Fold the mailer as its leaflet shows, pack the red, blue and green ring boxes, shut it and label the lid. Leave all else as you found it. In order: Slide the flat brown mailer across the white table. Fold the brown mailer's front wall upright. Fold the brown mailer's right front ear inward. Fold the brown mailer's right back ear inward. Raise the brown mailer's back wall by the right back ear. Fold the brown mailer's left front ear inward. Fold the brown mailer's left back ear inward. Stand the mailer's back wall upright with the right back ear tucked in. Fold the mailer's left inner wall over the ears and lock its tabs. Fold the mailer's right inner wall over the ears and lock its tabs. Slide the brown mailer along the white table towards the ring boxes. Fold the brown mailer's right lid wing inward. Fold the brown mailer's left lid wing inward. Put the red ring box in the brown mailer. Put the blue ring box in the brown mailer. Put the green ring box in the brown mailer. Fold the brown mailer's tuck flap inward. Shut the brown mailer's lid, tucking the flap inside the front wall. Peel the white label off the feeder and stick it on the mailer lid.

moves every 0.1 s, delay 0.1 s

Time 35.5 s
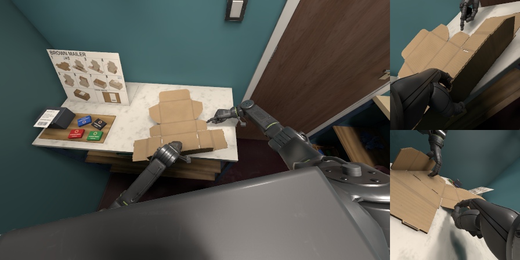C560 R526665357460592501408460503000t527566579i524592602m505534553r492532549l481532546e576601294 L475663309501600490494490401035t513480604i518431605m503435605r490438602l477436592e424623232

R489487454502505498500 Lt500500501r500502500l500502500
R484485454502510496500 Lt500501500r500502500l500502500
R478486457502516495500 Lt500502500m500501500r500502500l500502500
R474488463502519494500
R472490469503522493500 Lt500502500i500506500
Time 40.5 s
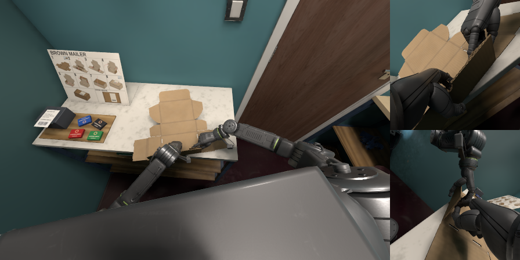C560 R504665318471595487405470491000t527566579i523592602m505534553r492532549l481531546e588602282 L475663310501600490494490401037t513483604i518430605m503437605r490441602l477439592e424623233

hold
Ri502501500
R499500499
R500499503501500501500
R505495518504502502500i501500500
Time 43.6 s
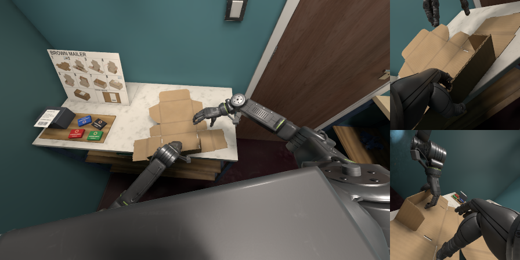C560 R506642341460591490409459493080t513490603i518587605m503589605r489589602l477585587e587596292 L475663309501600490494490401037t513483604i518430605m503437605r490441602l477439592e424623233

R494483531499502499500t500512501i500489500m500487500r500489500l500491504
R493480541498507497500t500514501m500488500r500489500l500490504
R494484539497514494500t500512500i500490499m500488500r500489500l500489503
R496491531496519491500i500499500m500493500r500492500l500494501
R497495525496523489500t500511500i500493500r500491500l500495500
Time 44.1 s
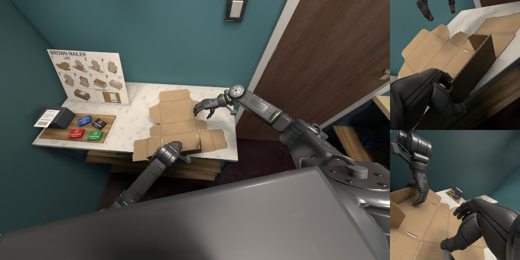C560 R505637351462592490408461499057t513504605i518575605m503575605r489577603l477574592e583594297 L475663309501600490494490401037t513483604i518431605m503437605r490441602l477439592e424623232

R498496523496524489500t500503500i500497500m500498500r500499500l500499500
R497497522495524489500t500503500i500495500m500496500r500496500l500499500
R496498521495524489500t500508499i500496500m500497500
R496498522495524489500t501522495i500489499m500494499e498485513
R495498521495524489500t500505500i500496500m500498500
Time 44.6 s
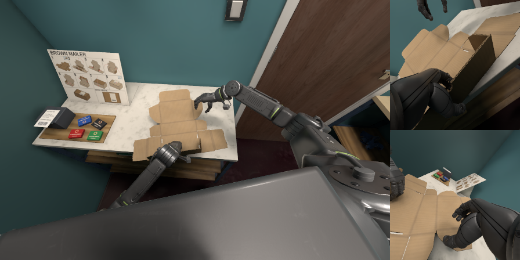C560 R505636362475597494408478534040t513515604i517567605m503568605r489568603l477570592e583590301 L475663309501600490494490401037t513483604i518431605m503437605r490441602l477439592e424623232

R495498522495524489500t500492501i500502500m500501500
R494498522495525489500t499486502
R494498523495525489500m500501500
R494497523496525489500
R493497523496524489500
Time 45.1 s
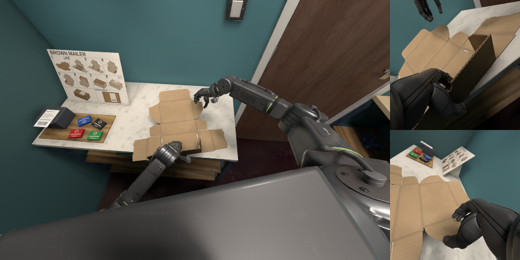C560 R503635371487599493422494563042t513512604i517567605m503567605r489568603l477570592e579585306 L475663309501600490494490401037t513483604i518431605m503437605r490441602l477439592e424623232

R493498523495524488500
R492498523495524488500
R492498524495525488500
R492499524495525489500
R492508521495522490500
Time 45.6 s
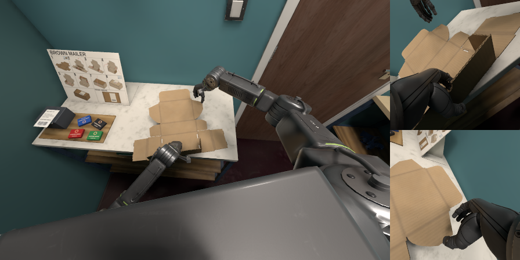C560 R501635380500599488447510584043t512512604i517567605m503567605r489568603l477570592e568582313 L475663309501600490494490401037t513483604i518431605m503437605r490441602l477439592e424623232

R492520516495518491500
R493532508496513494500
R494540500496509496500
R496535491
R498521483
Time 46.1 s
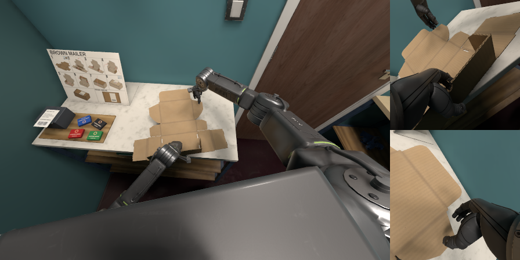C560 R499643385506598481467519592043t512512604i517567605m503567605r489568603l477570592e554583316 L475663309501600490494490401037t513483604i519431605m503437605r490441602l477439592e424623232

R500504478
R502489476
R502479477502500500500e527496497
R502475477503500501500e529494497
R503471474506497502500
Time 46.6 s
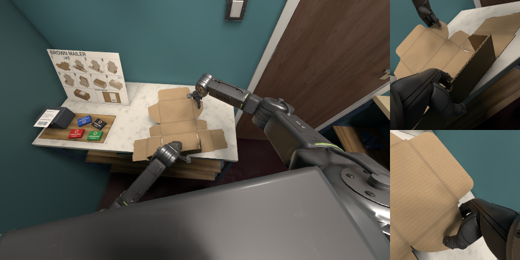C560 R499644377506598482469519593043t512512604i517568605m503567605r489568603l477570592e559585313 L475663309501600490494490401037t513483604i519431605m503437605r490441602l477439592e424623232

R505469467508493503500
R506470463510487505500i500499500
R507474462510482507500
R507479464509478508500
R507484466508476508500
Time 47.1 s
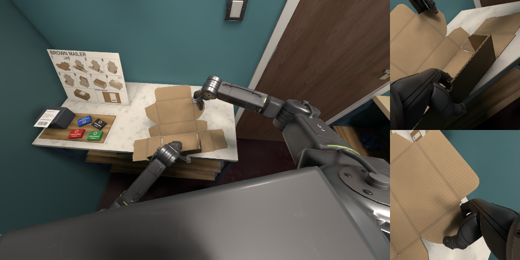C560 R501633365502600494456506590043t512511604i517568605m503567605r489568603l477570592e575584309 L475663309501600490494490401037t513483604i518430605m503437605r490441602l477439592e424623232

R506488468507475508500
R506493468505475508500i501498500
R506496469504475509500i501498501
R506499469504474509500
R506501469504474509500
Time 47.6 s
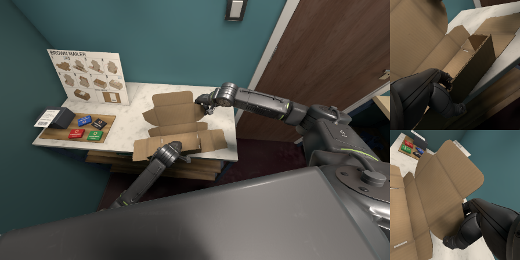C560 R504629354492600502432494573043t512511604i518567605m503567605r489568603l477570592e589581302 L475663309501600490494490401037t513483604i518431605m503437605r490441602l477439592e424623232

R506502469504475509500
R507505463504476509500
R507509456505477509500e523489482
R506510460504482508500i500500499
R503508473
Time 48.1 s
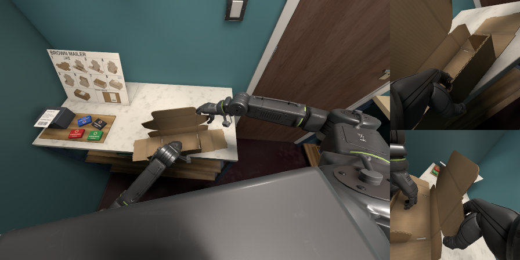C560 R506630341480598503413481545043t512511604i518567606m503567605r489568603l477570592e599577295 L475663309501600490494490401037t513483604i518431605m503437605r490441602l477439592e424623232

hold
hold
hold
R499500498
hold
R500498509500499499500
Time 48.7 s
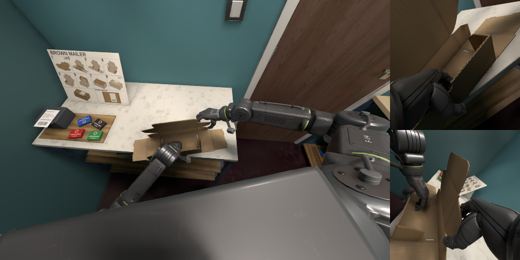C560 R507632334475597503410475536043t512511604i518567605m503567605r489568603l477570592e602576292 L475663309501600490494490401037t513483604i518431605m503437605r490441602l477439592e424623233

R500496526500499497500
R501495541500499496500
R502496549500499495500
R502499548500498496500
R502502545501498496500
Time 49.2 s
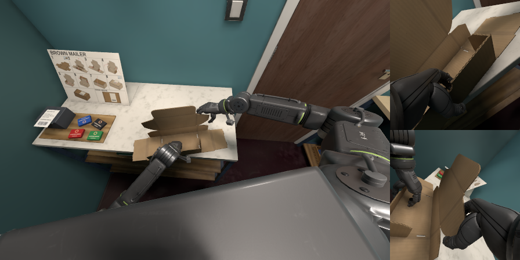C560 R508632344478598502409479535043t512511604i518567605m503567605r489568603l477570592e598576297 L475663309501600490494490401037t513483604i518431605m503437605r490441602l477439592e424623233

R502505540501497497500
R502509537502497497500
R503511533502497498500i500500501
R504514530503497499500
R506515527
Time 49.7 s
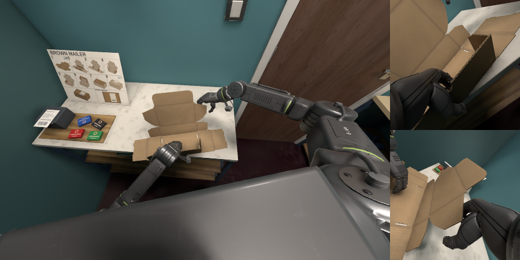C560 R509634360482598502407482531043t512511604i518567605m503567605r489568603l477570592e590578303 L475663309500600490494490401037t513483604i518431605m503437605r490441602l477439592e424623232

R507515524503498501500
R509515521503497501500
R511514518503497501500
R519514512502496502500i500500499
R531514502502495504500
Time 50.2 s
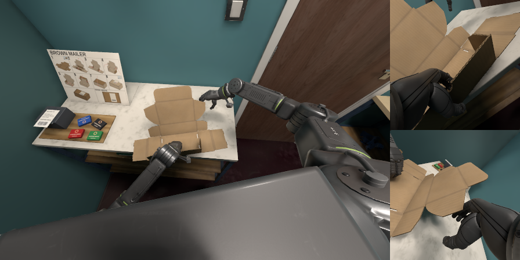C560 R512640370481598504406480527043t512511604i518567606m503567605r489568603l477570592e583583305 L475663309501600490494490401037t513483604i518431605m503437605r490441602l477439592e424623232

R541515489502493507500e516509483
R546517475503491509500e526509475
R542520461503489510500
R534523449502488511500
R523520453501490510500
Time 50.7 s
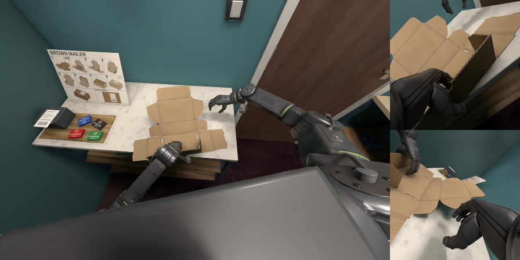C560 R526646366472596505406471517043t512511604i518567605m503567605r489568603l477570592e589587298 L475663309501600490494490401037t513483604i518431605m503437605r490441602l477439592e424623232

R512513467
hold
R500502494500499501500
hold
hold
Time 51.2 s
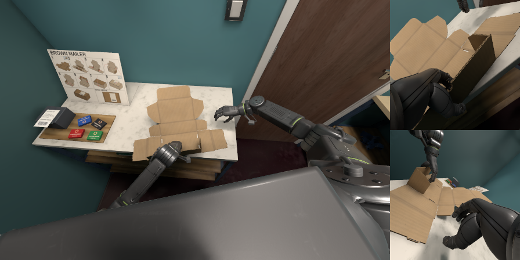C560 R532651354463593503408463509043t512511604i518567605m503567605r489568603l477570592e595590291 L475663309501600490494490401037t513483604i518430605m503437605r490441602l477439592e424623233

hold
Rt505503501i500504500m500501501
Rt527516498i501518499m500510501r500505500
R499499500t543536487i503535491m500529501r499521499l497508498
Rt541552472i504542482m500547491r497539491l494518493
Rt515558462i504535479m500546484r496543484l492526487
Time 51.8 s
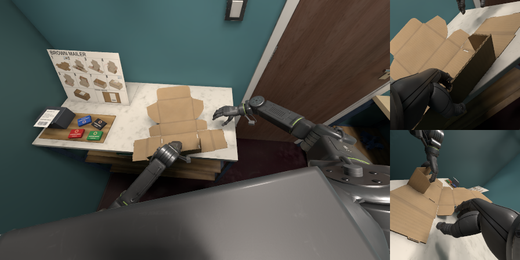C560 R532651354463593503408463509044t547532600i520592602m503586607r489580603l475574591e595590290 L475663309501600490494490401037t513483604i518431605m503437605r490441602l477439592e424623233

Rt492546467i502519486r497529485l493524484
Rt487526481
Rt492510493i500499500m500505495r500507494
Rt496499504i501493507m500479512r500494505l499501498
Rt493491511i502484513m501431509r503452515l502479512
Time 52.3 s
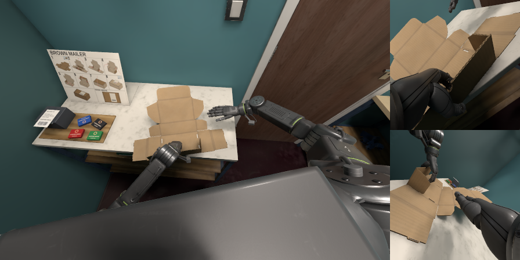C560 R532651354463593503408463509023t550585563i522618585m503624591r485618586l467601575e595590290 L475663309501600490494490401037t513483604i518431605m503437605r490441602l477439592e424623233

Rt486485515i502480514m501412477r505417493l510443506
Rt481483511i501486509m501434453r506425459l514433479
Rt485488507i500491505r503459451l509453462
Rt492494502i500494503l506484466
Ri500495502m500500494l503499486
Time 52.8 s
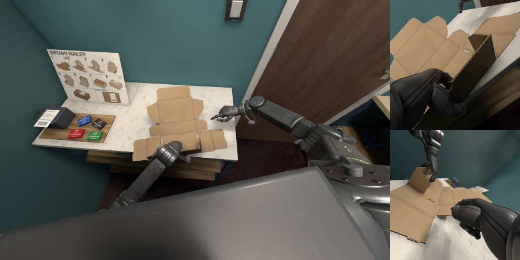C560 R532651354463593503408463509000t529568579i524596600m504533560r492531557l480531556e595590290 L475663309501600490494490401037t513483604i518431605m503437605r490441602l477439592e424623233

Rt499498500m500500495r500501495l501501495
R497512505500501502500l500500497
R493532515501504505500
R487549518501506508500
R481557516502507509500
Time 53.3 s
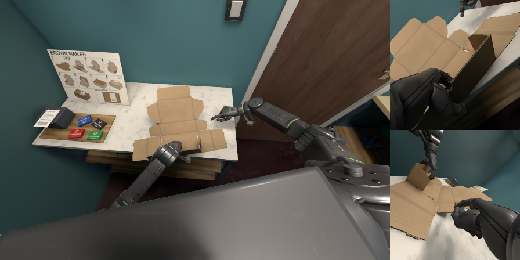C560 R531656356460592504409460510000t527565580i524592602m504533554r492532550l481531546e592592292 L475663309500600490494490401037t513483604i518430605m503437605r490441602l477439592e424623233

R479542502
R479516484501503504500e496512489
R481491470501503501500e530499476
R481475461500503499500
R474470459499506496500
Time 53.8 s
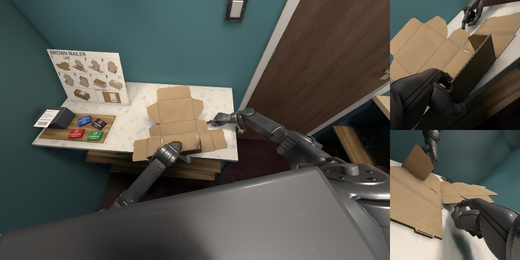C560 R524666354454589508413454515000t527565580i523591602m504533553r492532550l481531546e581601291 L475663309500600490494490401036t513483604i518432605m503437605r490441602l477439592e424623232

R464472460498510494500
R459479467498513493500
R460488476498514494500i501502499
R462496485498513494500
R464500491498512495500i502503499
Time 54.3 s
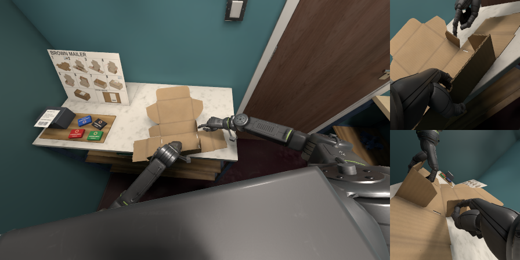C560 R512659342464593512412462529000t527565580i523591602m504533553r492532550l481531546e595594286 L475663309500600490494490401036t513483604i518432605m503437605r490441602l477439592e424623233

R468505496498510497500e476452562
R475508502498509497500
R482514506498508497500
R488515509499507495500
R493512507
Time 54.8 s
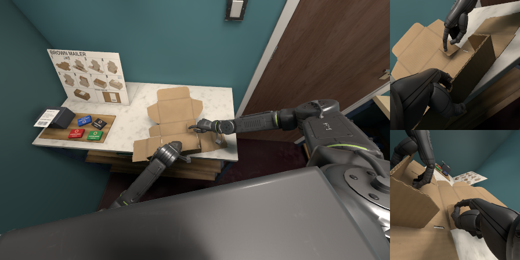C560 R501660341469594514415466540000t527565580i525594601m504533553r492532550l481531546e586579305 L475663309500600490494490401036t513483604i518432605m503437605r490441602l477439592e424623233

Ri499499501
hold
hold
Ri499498500
hold
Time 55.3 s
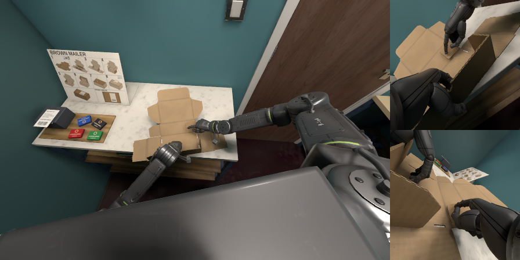C560 R499663343472595514416469544000t527565580i525594602m504533553r492532550l481531546e581577310 L475663309500600490494490401036t513483604i518432605m503437605r490441602l477439592e424623233

R503495497500498500500i499498500
R514482491499494500500i499499500
R519473486499489501500
R523473488499488501500i499499501
R525480494499488500500i499499501
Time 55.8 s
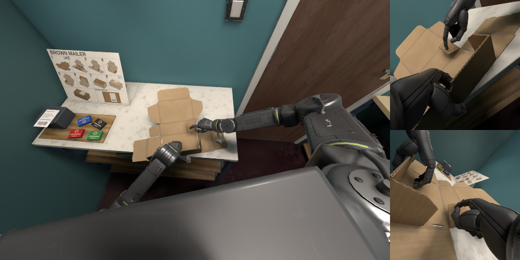C560 R503658340471595512413468538000t527565580i524592602m504533553r492532550l481531546e586575307 L475663309501600490494490401036t513483604i518432605m503437605r490441602l477439592e424623232

R526485499500490500500i500500501
R525487500500490501500i501500500
R521485501499487503500
R517480502498483504500
R508475503498480505500
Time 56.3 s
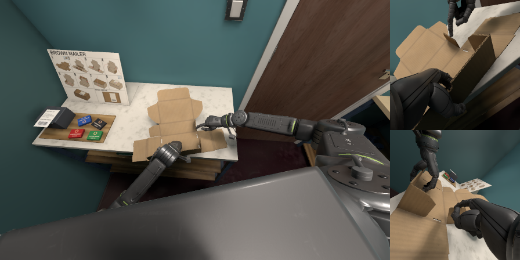C560 R511653339469595507409468526000t527565580i524592602m504533553r492532550l481531546e597584292 L475663309500600490494490401036t513483604i518432605m503437605r490441602l477439592e424623233

R496471504498478505500
R483474505498478506500i500501500
R475479506498478506500
R477486504498483505500
R484492502
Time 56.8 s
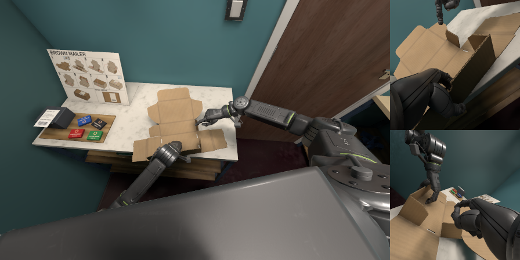C560 R509643341461592493408461498000t527565580i525593602m504533553r492532550l481531546e594586295 L475663309500600490494490401036t513483604i518432605m503437605r490441602l477439592e424623233

hold
hold
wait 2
Rt501501500i500501499
Rt507504499i500507496m500499510r500499503
Rt514510496i499514492m500510537r499501524l501497508
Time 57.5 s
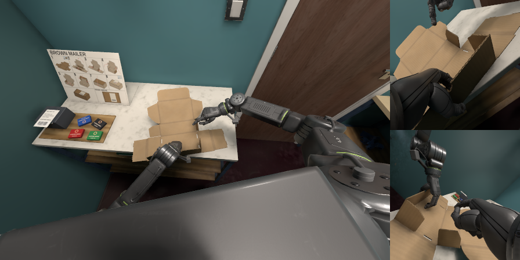C560 R506641341460591490409459493000t528565580i525593602m504533553r492532550l481531546e590587297 L475663309500600490494490401036t513483604i518432605m503437605r490441602l477439592e424623233

Rt517515490i498523484m499551552r497531550l496510532
Rt513518484i498521483m499592526r494579538l487546540
Rt506514485m499582501r494585512l484569521
Rt501508490l487563496
Rt498503496m500514489r499521487l496531487
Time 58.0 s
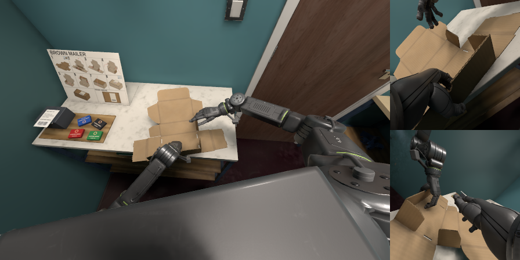C560 R506641341460591490409460493018t548584566i523618584m504611601r487596600l470567589e590587297 L475663309500600490494490401036t513483604i518432605m503437605r490441602l477439592e424623233

Rt499501500i500501499m500508492r500508493l500509492
R499500499497500499500m500506494r500505495l500504495
R497501499490502499500r500505495l500504496
R495502500482503498500l500503497
R493503500477504497500t500500499
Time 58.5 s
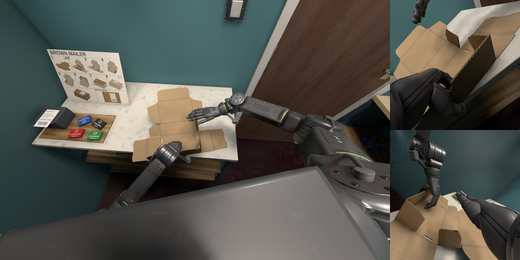C560 R506641341461591487409460495025t547587563i523621581m503628586r485620583l466602573e589587298 L475663309500600490494490401036t513483604i518432605m503437605r490441602l477439592e424623233

R492503500475504497500e481501513
R493503500475504497500e480500513
R493501500475504497500
R492501500475504497500
R492500501474504496500
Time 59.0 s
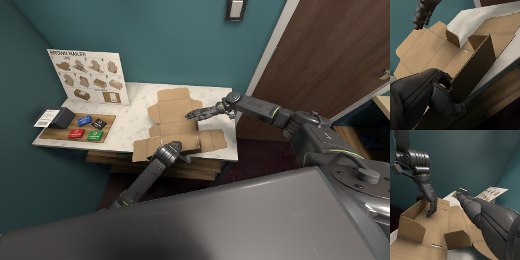C560 R504643340462584461407464512025t546587562i523621581m503629586r485622582l466603572e582588302 L475663309500600490494490401036t513483604i518432605m503437605r490441602l477439592e424623232

R492500501474504496500
R492499501474504497500
R492499502475505497500
R492500502475505497500
R492503501476504497500
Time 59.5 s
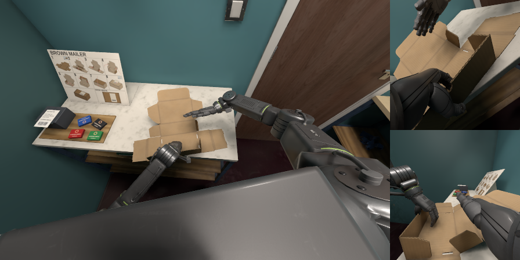C560 R501642340463567436407475528025t547587562i523621581m503629586r485622582l466603572e573590306 L475663309500600490494490401036t513483604i518432605m503437605r490441602l477439592e424623232

R493510498479503497500
R496520492
R499527486496501499500
R502525480508501501500e514509488
R503520477517501503500e531506484
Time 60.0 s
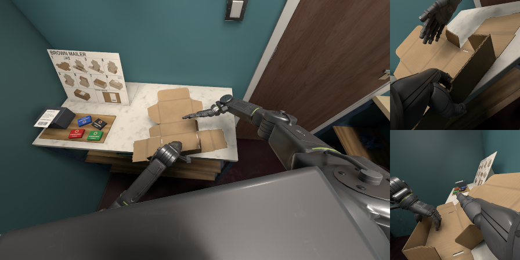C560 R499645339462551423408486537025t547587562i523621581m503629586r485622582l466603572e564594307 L475663309500600490494490401036t513483604i518432605m503437605r490441602l477439592e424623232

R504513478523500504500
R503511479525500504500
R503511480526500503500
R502513481525500503500
R502514482525500504500
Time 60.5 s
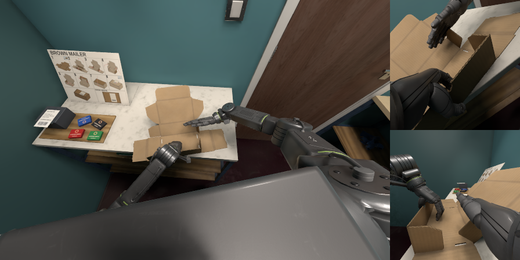C560 R500653332458568440409472531025t547587562i523621581m503629586r485622582l467604570e577595300 L475663309500600490494490401036t513483604i518432605m503437605r490441602l477439592e424623232

R501516483525500504500
R501517485525500504500l499498502
R501518487524500503500
R501518489521500503500l498498502e509508482
R501519490519500503500l498498503e506509484
